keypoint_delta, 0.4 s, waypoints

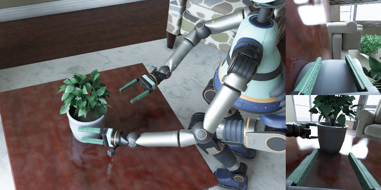R 3 1239 1320, -79 17 -59, -60 0 80, 80. L -184 1261 1082, -97 14 20, -15 -99 -5, 62. Camera 1753, 4 68 73, 100 -6 0

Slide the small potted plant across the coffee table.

L511500510501504503499496501
